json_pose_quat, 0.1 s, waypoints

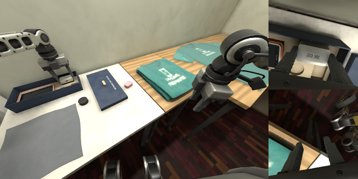R 300 -268 94, 0 0 -100, -95 31 0, 45. L 581 353 53, 0 0 -100, 43 -90 0, 63. Base. Head -6 46. Camera 120 -8 381, 69 -7 -72, -11 -99 0
{"right": {"position": [0.300, -0.268, 0.094], "rotation": [0.002, 0.589, -0.808, 0.001], "gripper": 0.045}, "left": {"position": [0.581, 0.353, 0.053], "rotation": [0.001, 0.976, 0.219, 0.001], "gripper": 0.063}, "base": [0.000, 0.000, 0.000], "head": [-0.106, 0.802]}

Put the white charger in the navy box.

{"right": {"position": [0.299, -0.268, 0.094], "rotation": [0.005, 0.589, -0.808, 0.001]}, "left": {"position": [0.581, 0.352, 0.040], "rotation": [0.000, 0.975, 0.223, 0.004], "gripper": 0.053}, "head": [-0.110, 0.795]}
